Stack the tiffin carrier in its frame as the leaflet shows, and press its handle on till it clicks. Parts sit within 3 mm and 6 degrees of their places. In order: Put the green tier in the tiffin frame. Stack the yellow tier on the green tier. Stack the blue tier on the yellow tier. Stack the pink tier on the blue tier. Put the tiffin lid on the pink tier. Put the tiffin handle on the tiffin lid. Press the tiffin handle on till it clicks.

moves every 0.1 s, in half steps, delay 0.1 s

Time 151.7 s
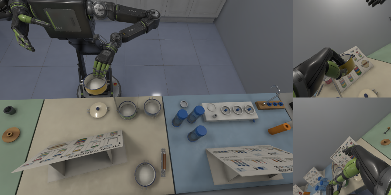C561 R392608381589523462457518411096t515488623i521606624m504606625r487607622l472604602e291613400 L442658372465570438508569572008t516470624i521447625m504447624r488451621l472430609e514642472

L596462519
L599466517503502501500
L603472512503502501500
L601482496503504501500
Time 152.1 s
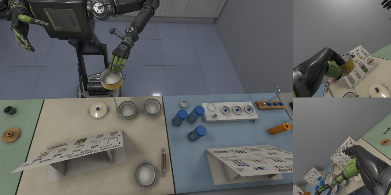C561 R392608381589523462457518411096t515488623i521606624m504606625r487607622l472604602e291613400 L463651376464571440510567573008t515470624i521447625m504447624r488451621l472430609e512622490

L592496478
L557520453502504499500
L524538437
L500536444500502500500
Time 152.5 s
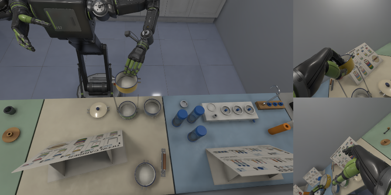C561 R392608381589523462457518411096t515488623i521606624m504606625r487607622l472604602e291613400 L480653369462572442512566574008t515470624i521447625m504447624r488451621l472430609e512625490

L492522464500500500500
L491506487
L494498499
hold
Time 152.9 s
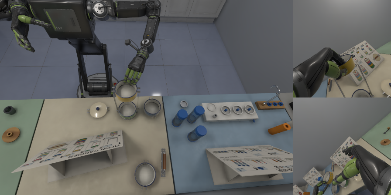C561 R392608381589523462457518411096t515488623i521606624m504606625r487607622l472604602e291613401 L480658362461572443513566575008t515470624i521447625m504447624r488451621l472430609e514631481

hold
hold
hold
hold
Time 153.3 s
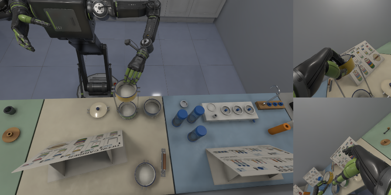C561 R392608381589523462457518411096t515488623i521606624m504606625r487607622l472604602e291613400 L480658362461572443513566574008t515470624i521447625m504447624r488451621l472430609e514631481

L495494503
L494494502
hold
hold
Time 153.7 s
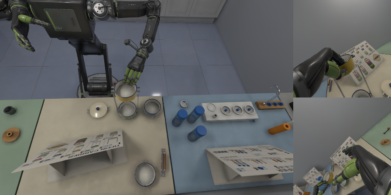C561 R392608381589523462457518411096t515488623i521606624m504606625r487607622l472604602e291613400 L479658362461572443512566574008t515470624i521447625m504447624r488451621l472430609e514631481

hold
L495502503502504499500
L494510502503506501500
L496528501503504501500
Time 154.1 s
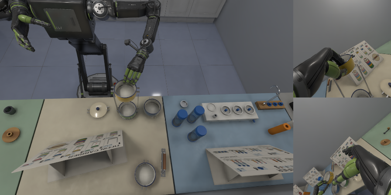C561 R392608381589523462457518411096t515488623i521606624m504606625r487607622l472604602e291613400 L479658362461573444514565575008t515470624i521447625m504447624r488451621l472430609e514631480

L497542502
L498544501
L498536501
L497524502
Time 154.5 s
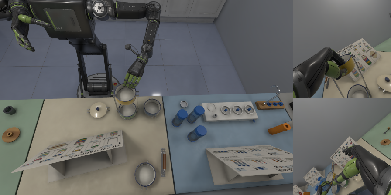C561 R392608381589523462457518411096t515488623i521606624m504606625r487607622l472604602e291613400 L479667362460573445514564575008t515470624i521447625m504447624r488451621l472430609e514634479

L497514502t499494499i500503499
hold
hold
hold
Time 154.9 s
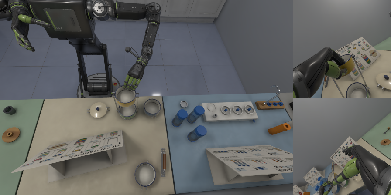C561 R392608381589523462457518411096t515488623i521606624m504606625r487607622l472604602e291613400 L479671362460573445514564575008t515470624i521447626m504447624r488451621l472430609e514635478

hold
hold
L498498504
L499500506
L499504506
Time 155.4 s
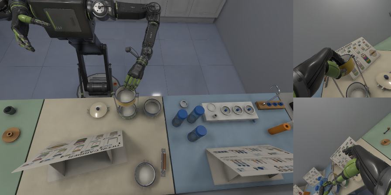C561 R392608381589523462457518411096t515488623i521606624m504606625r487607622l472604602e291613401 L479671362460573445514564575008t515470624i521446626m504447624r488451621l472430609e514635478

L499508506
L499510503
L498510501
L498508501
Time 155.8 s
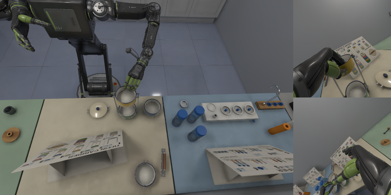C561 R392608381589523462457518411096t515488623i521606624m504606625r487607622l472604602e291613400 L479673362460573445514564575008t515470624i521446626m504447624r488451621l472430609e514635478

L497506502
hold
hold
hold
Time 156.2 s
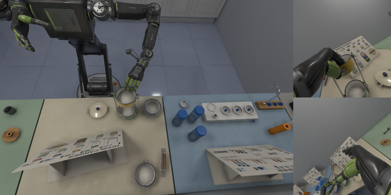C561 R392608381589523462457518411096t515488623i521606624m504606625r487607622l472604602e291613400 L479675362460573445514564575008t515470624i521446626m504447624r488451621l472430609e514635478

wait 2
L498508501502500499500
L498522501
L498542501
L498558501
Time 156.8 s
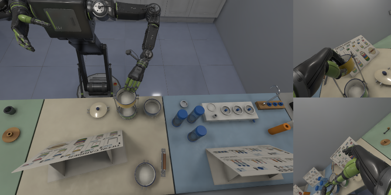C561 R392608381589523462457518411096t515488623i521606624m504606625r487607622l472604602e291613400 L479677362460574446515563576008t515470624i521446626m504447624r488451621l472430609e514636477

L498568501
L498570501
L497572502
L497570502
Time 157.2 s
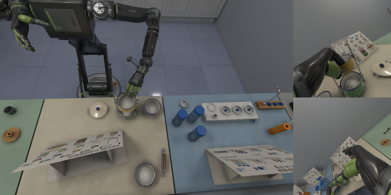C561 R392608381589523462457518411096t515488623i521606624m504606625r487607622l472604602e291613400 L479692362460574446514564576008t515470625i521446626m504447624r488451621l472430609e514641473

L498556501
L498536501
L498522501
L497514502
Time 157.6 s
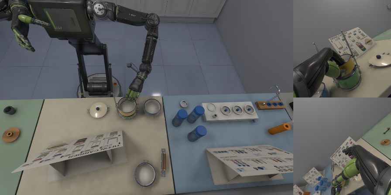C561 R392608381589523462457518411096t515488623i521606624m504606625r487607622l472604602e291613400 L479704362460574446514564576008t515470625i521447626m504447624r488451621l472430609e513647469

L497508502
L498504501r500502499
L498500501
hold
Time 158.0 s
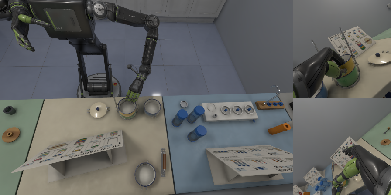C561 R392608381589523462457518411096t515488623i521606624m504606625r487607622l472604602e291613400 L479707362460574445514564576007t515469624i521446626m504447624r488451621l472430609e513648469

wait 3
L498500501t499497499i500502499r500501499
Lt500501500i500501500r500501500
Lt500502500i500498500m500498500r500498500l500498500
Lt500504500i500496500m500495500r500496500l500495500
Lt499510500i500485500m500486500r499484500l500490500
L497496502500500500500t499511500i500486500m500486501r500482501l500494500
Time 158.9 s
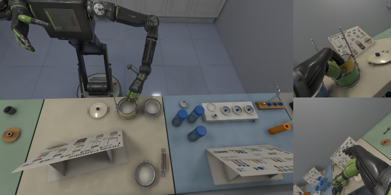C561 R392608381589523462457518411096t515488623i521606624m504606625r487607622l472604602e291613400 L479707362460574446515564576012t516471624i521444626m504445624r488449621l472428609e513648469

L497496502t500504500i500491500r500487500l500500499
Lt500497500r501494500l500506500
Ll500506500
hold
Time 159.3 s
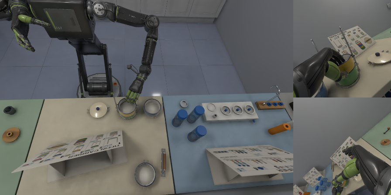C561 R392608381589523462457518411096t515488623i521606624m504606625r487607622l472604602e291613400 L479707362460574446514564576032t515479624i521431626m504432625r487432622l472425609e513648469

L498490501r500499500
L497480502
L497466502
L498456504
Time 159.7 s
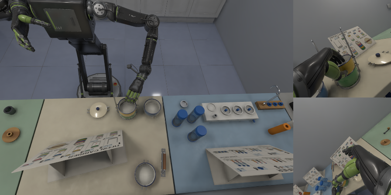C561 R392608381589523462457518411096t515488623i521606624m504606625r487607622l472604602e291613400 L479706362460574446514564576029t515476624i521431626m504432625r488431622l472428609e513647469

L499452503
L498460501
L497474502
L497488502
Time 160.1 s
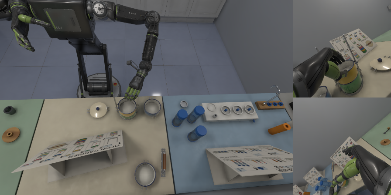C561 R392608381589523462457518411096t515488623i521606624m504606625r487607622l472604602e291613400 L479697362460574446514563576029t515476624i521431626m504432625r488430622l472428609e514643471

hold
hold
hold
hold
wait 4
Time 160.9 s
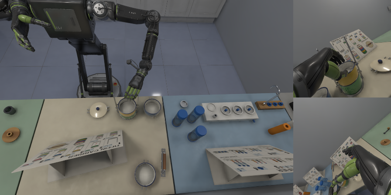C561 R392608381589523462457518411096t515488623i521606624m504606625r487607622l472604602e291613400 L479696362460574446515564576029t515476624i521431626m504432625r488430622l472428609e514643472

L499492503500496500500t500505500i500495500m500494500r500495500l500495500
L498486504499490498500
L498480508497484499500
L499480513497482499500
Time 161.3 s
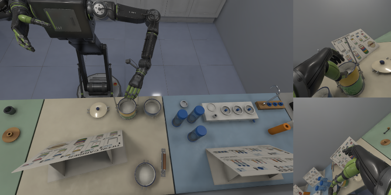C561 R392608381589523462457518411096t515488623i521606624m504606625r487607622l472604602e291613400 L479695362463574443511564576038t515480625i521427626m504426625r488426622l472424609e514642473

L500480514497480499500
L504482519497478499500
L509484523497474499500
L513490523497470499500
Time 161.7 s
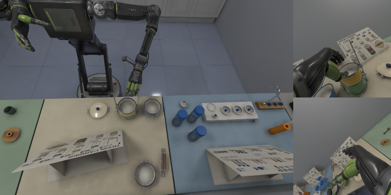C561 R392608381589523462457518411096t515488623i521606624m504606625r487607622l472604602e291613400 L481691365473572437499565576039t515480624i521426626m504426625r488425622l472424609e514637477

L521498520497468499500
L526506513499466498500
L526512506499464498500
L525516497497464499500
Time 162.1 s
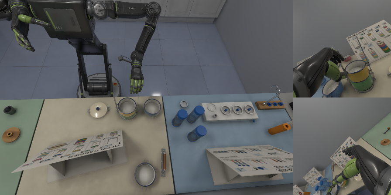C561 R392608381589523462457518411096t515488623i521606624m504606625r487607622l472604602e291613400 L487691369489572431481566572039t515480624i521426626m504426625r488425622l472424609e514634479

L524518493496464498500
L522520490498464497500
L521520488499464498500
L521518488498464497500
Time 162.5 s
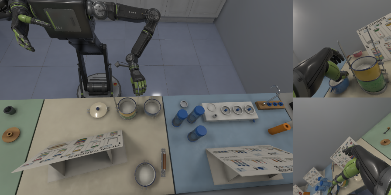C561 R392608381589523462457518411096t515488623i521606624m504606625r487607622l472604602e291613400 L493696367509571430463568564039t515480624i521426626m504426625r488425622l472424609e514642475

L521518488498464497500
L521520485498464497500
L520520484498464497500
L520520484498464497500
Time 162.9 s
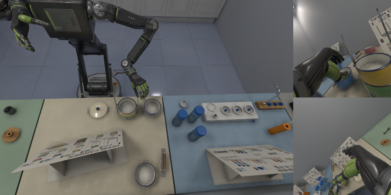C561 R392608381589523462457518411096t515488623i521606624m504606625r487607622l472604602e291613400 L499701363529569434449570551039t515480624i521426626m504426625r488425622l472424609e512653467

L520520484498464497500
L517518483498466497500
L517518483499466498500
L515516487501470497500
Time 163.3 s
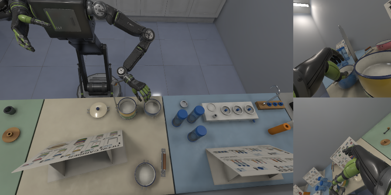C561 R392608381589523461457518411096t515488623i521606624m504606625r487607622l472604602e291613400 L504705360546568443440571536039t515480624i521426626m504426625r488425622l472424609e507665458

L509510492501480497500
L505504497499488498500
hold
hold
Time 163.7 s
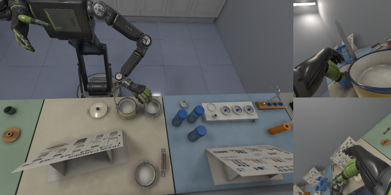C561 R392608381589523462457518411096t515488623i521606624m504606625r487607622l472604602e291613400 L507708358554567450436572527039t515480624i521426626m504426625r488425622l472424609e502671452

hold
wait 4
L500496500
hold
hold
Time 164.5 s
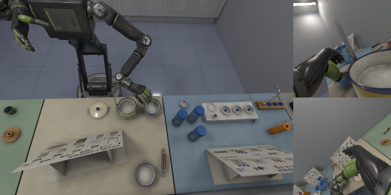C561 R392608381589523462457518411096t515488623i521606624m504606625r487607622l472604602e291613400 L507708358554567450436572527039t515480624i521426626m504426625r488425622l472424609e502671452

hold
L499506503t500496500i500503500m500501500r500504500l500503500
L501518504t501491499i500505499m500502500
L501530504500498500500t500496500i500503500m500501500r500503500
L501534504t500493498i500504499m500503499
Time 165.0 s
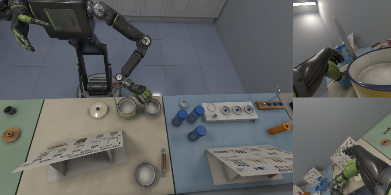C561 R392608381589523462457518411096t515488623i521606624m504606625r487607622l472604602e291613400 L507710358554567450436572527034t515477624i521429626m504427625r488428622l472426609e502672452

L499534503t499503500i500499500m500502500
L499530503i500499500m500502500
L498522501
L498512501
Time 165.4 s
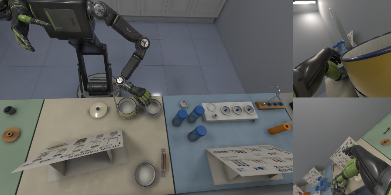C561 R392608381589523462457518411096t515488623i521606624m504606625r487607622l472604602e291613400 L508718359555567450436572526031t515475624i521430625m504429625r488429622l472426609e500675452

hold
hold
L497498502
hold
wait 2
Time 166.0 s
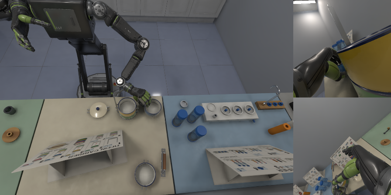C561 R392608381589523462457518411096t515488623i521606624m504606625r487607622l472604602e291613400 L508720359555567450436572526032t515477624i521430625m504429625r488429622l472426609e499677452

Lt500496500i500505500m500505500r500505500l500505500
hold
Lt500496500i500505500m500505500r500505500l500505500
Lt500497500i500505500m500505500r500505500l501500500
Lt500497500i500505500m500505500r500505500
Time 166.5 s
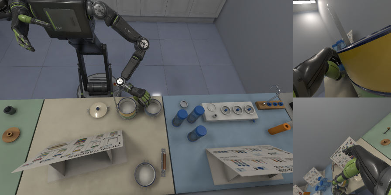C561 R392608381589523462457518411096t515488623i521606624m504606625r487607622l472604602e291613400 L508720359555567450436572527023t515473624i521435625m504435625r488435622l472430609e499676452

Lt500502500i500505500m500505500r500505500
Li500505500m500505500r500505500
Li500505500m500505500r500505500
Li500505500m500505500r500505500
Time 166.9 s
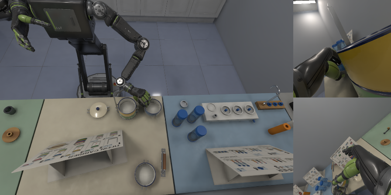C561 R392608381589523462457518411096t515488623i521606624m504606625r487607622l472604602e291613400 L508720359555567450436572527018t515474624i521441626m504441625r488441622l473430609e499676452

Li500506500m500505500r500505500
Li500501500m500505500r500505500
Lt500498500i500502499m500500499r500506500
Lt500494499i499503498m500499499
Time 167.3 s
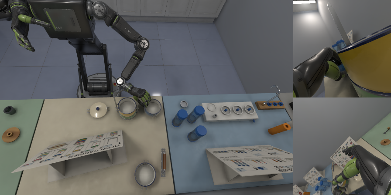C561 R392608381589523462457518411096t515488623i521606624m504606625r487607622l472604602e291613400 L508720359555567450436572526014t515475624i521444626m504447625r488447622l473430609e499676452

hold
L498494501i500504499m500501500
L498490501r500502499
L499480503
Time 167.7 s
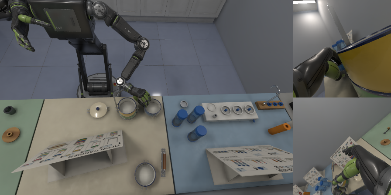C561 R392608381589523462457518411096t515488623i521606624m504606625r487607622l472604602e291613400 L508720359555567450436572527012t515473624i521446625m504447624r488450622l473430609e499676452

L499464503t500495499
L498446501
L497432502
L498434504t500494499
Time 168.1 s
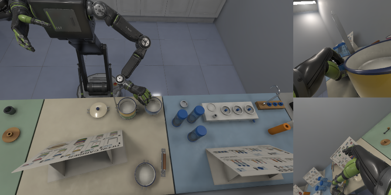C561 R392608381589523462457518411096t515488623i521606624m504606625r487607622l472604602e291613400 L508712359555567450436572526011t515473624i521446625m504447624r488451622l473430609e501674452

L497446502t500492499i499504499m500501500
L498464501
L498482501i499505499
Lm500501500
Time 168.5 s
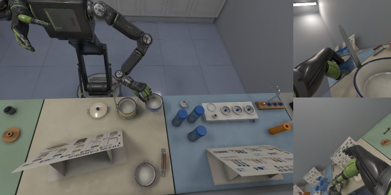C561 R392608381589523462457518411096t515488623i521606624m504606625r487607622l472604602e291613400 L508702359555567450436572527009t515471624i521447626m504448624r488451622l473430609e503670453

hold
hold
hold
L497486509
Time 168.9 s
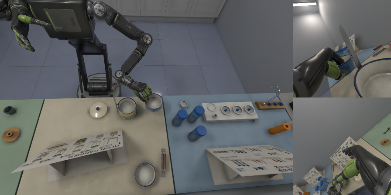C561 R392608381589523462457518411096t515488623i521606624m504606625r487607622l472604602e291613400 L508702359555567450436572527008t515471624i520447626m504449624r488451622l473430609e503670453

L496476519
L496468544
L492468566
L492470581
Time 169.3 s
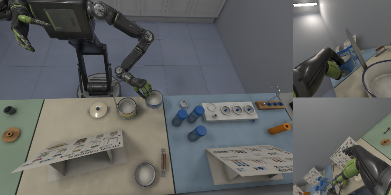C561 R392608381589523462457518411096t515488623i521606624m504606625r487607622l472604602e291613400 L507698365555567450436572526008t515471624i520447626m504449624r488451622l473430609e506667456

L493474585t499494498i500504498e526448545
L493480585
L491488579
L494500558
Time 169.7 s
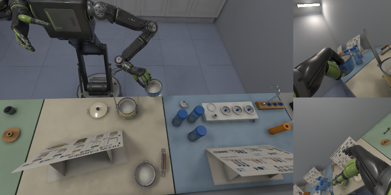C561 R392608381589523462457518411096t515488623i521606624m504606625r487607622l472604602e291613400 L506693382555567450436572526008t515471624i521448625m504449624r488451622l473430609e511656466

L497508534
L497508517
hold
hold
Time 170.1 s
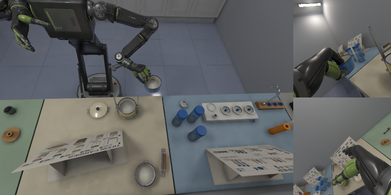C561 R392608381589523462457518411096t515488623i521606624m504606625r487607622l472604602e291613400 L506695389555567450436572526008t515471624i521448625m504449624r488451622l473430609e512652470

Lt498495499i500503499
hold
hold
B503503500
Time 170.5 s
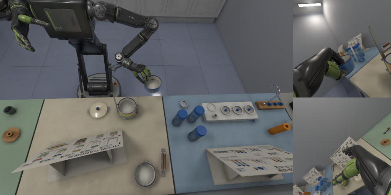C561 R392608381589523462457518411096t515488623i521606624m504606625r487607622l472604602e291613400 L506695389555567450436572526008t514471624i521448625m504449624r488451622l473430609e512652470

B510512500
B519524501
B528535501
B533541501
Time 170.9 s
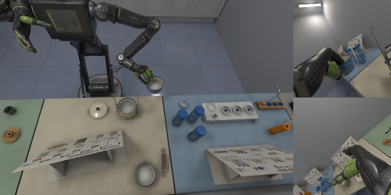C561 R397607378590522462458518411096t515488623i521606624m504606625r487607622l472604602e296613397 L511694385555567450436572526008t514471624i521448625m504449624r488451622l473430609e518653467

B533542501
B529537501
B521527501
B511514500
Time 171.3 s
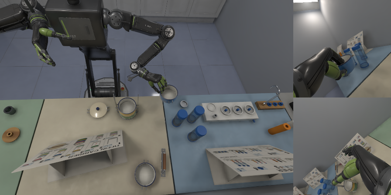C561 R419609362589524462458518411096t515488623i521606624m504606625r487607622l472604602e315613384 L532696371554568451435571526008t514471624i521448625m504449624r488451622l473430609e536652455

hold
hold
hold
hold
